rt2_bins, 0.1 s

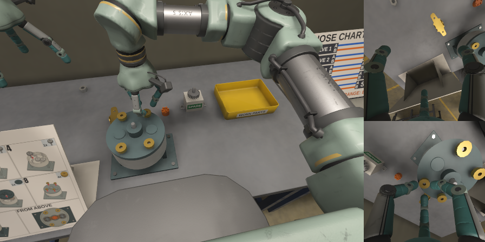R 461 28 194, 0 0 -100, -25 97 0, 30, tips 0 -23 145, 20 11 145, -20 11 145. L 554 287 308, 0 0 -100, 0 -100 0, 142, tips 0 82 147, 71 -41 147, -71 -41 147. Camera 101 -12 570, 60 -11 -79, -18 -98 0

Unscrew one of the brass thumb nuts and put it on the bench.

0 128 128 125 128 128 128 199 128 121 130 135 132 131 121 132 131 128 128 128 128 128 128 0 128 128 128 128 128 128 128 128 128
